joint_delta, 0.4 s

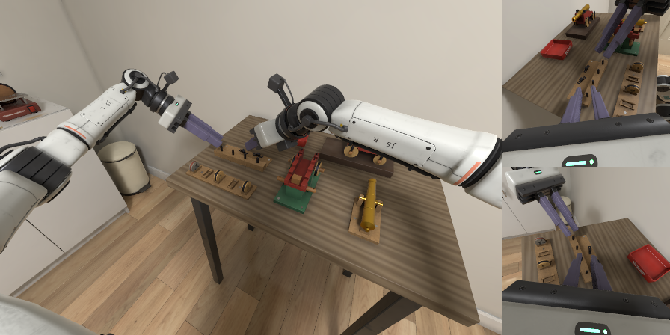R joints 92 1 -89 69 -101 44 17, 599 206 84, 42 62 -66, 83 -56 0, 22. L joints 66 51 -42 57 -73 86 -66, 612 334 61, 30 -70 -65, -92 -40 0, 22. Torso joints 209. Base. Head 22 39. Camera 150 32 389, 72 29 -63, 37 -93 0

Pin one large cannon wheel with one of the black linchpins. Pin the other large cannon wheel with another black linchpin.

R486453478462450482564500 L500500500502499500501500 B500500500 E500500
